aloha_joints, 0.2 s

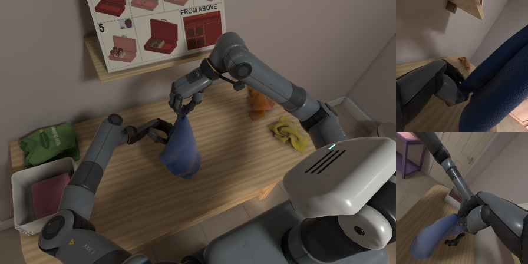R joints 53 46 -27 117 91 -83 -12, 503 -23 1157, 0 8 -100, 14 99 8, 0, tips 19 45 121, 25 59 124, 6 56 123, -13 53 121. L joints 49 40 -52 75 132 -57 -9, 551 -9 955, -62 -66 -42, -73 69 -1, 17, tips 17 -31 123, 25 -64 124, 6 -66 124, -14 -65 121. Torso joints 708. Base. Camera 66 227 1757, 48 -34 -81, -46 -88 10
[0.848, 0.697, -0.904, 1.302, 2.311, -0.996, -0.164, 0.18, 0.017, -0.031, 0.123, 0.025, -0.064, 0.124, 0.006, -0.066, 0.124, -0.014, -0.065, 0.121, 0.923, 0.798, -0.474, 2.041, 1.588, -1.448, -0.202, 0.00, 0.019, 0.045, 0.121, 0.025, 0.059, 0.124, 0.006, 0.056, 0.123, -0.013, 0.053, 0.121, 0.708, 0.000, 0.000, 0.000]

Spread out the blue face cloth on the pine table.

[0.848, 0.698, -0.904, 1.302, 2.311, -0.995, -0.164, 0.18, 0.017, -0.032, 0.123, 0.025, -0.064, 0.124, 0.006, -0.064, 0.124, -0.014, -0.064, 0.121, 0.924, 0.797, -0.474, 2.041, 1.589, -1.448, -0.203, 0.00, 0.021, 0.071, 0.106, 0.023, 0.038, 0.115, 0.006, 0.048, 0.119, -0.013, 0.053, 0.121, 0.708, 0.000, 0.000, 0.000]
